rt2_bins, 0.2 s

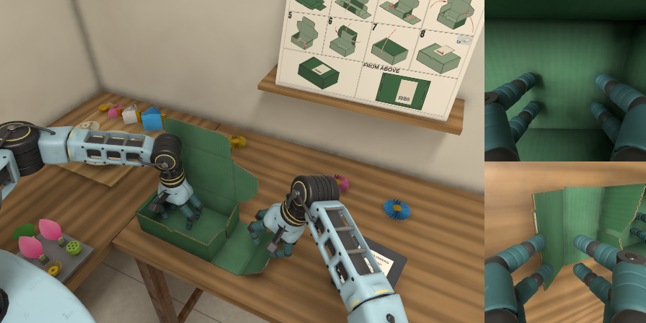R 481 -162 838, 2 43 -90, 2 90 43, 28, tips 18 -27 131, 19 17 129, -19 17 129, -19 -21 130. L 495 93 777, 0 0 -100, 2 100 0, 60, tips 19 38 131, 19 -38 131, -19 -37 131, -19 38 131. Base. Camera 24 -354 1509, 66 36 -66, 45 -89 -3

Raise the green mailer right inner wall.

0 128 117 131 128 128 128 178 128 125 129 128 136 130 128 136 130 128 122 129 128 128 128 128 128 128 127 128 128 128 128 127 129 128 127 128 128 127 129 128 128 128
